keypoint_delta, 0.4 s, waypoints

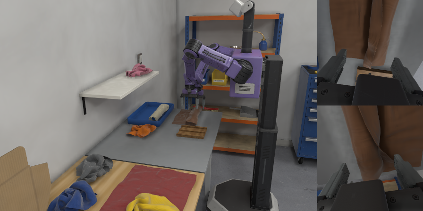R 267 672 1945, 0 100 0, -95 0 31, 94. L 198 614 1788, 0 100 0, 95 0 -32, 94. Base. Camera 732, -1 32 95, 100 3 0

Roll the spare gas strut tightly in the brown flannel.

R500527500500501500500501500 L500500500 B500500500
